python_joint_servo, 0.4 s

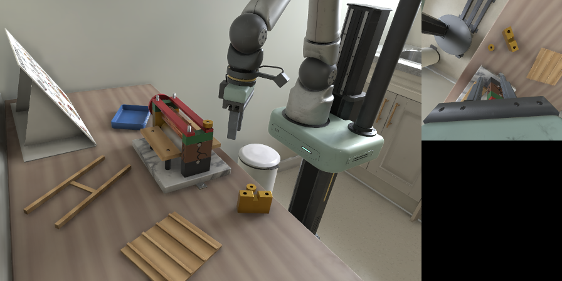R joints -10 13 8 116 -2 50 69, 447 127 165, 1 0 -100, 76 65 1, 38. Torso joints 498. Base. Camera 851 637 506, -48 -72 -50, -86 51 8
arm.servo_j([-0.182, 0.235, 0.136, 2.032, -0.040, 0.870, 1.197])
arm.gripper.move(0.038)
torso.move(0.498)
base.move(0.000, 0.000, 0.000)

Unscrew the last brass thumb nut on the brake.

arm.servo_j([-0.204, 0.206, 0.005, 1.909, -0.003, 1.019, 1.784])
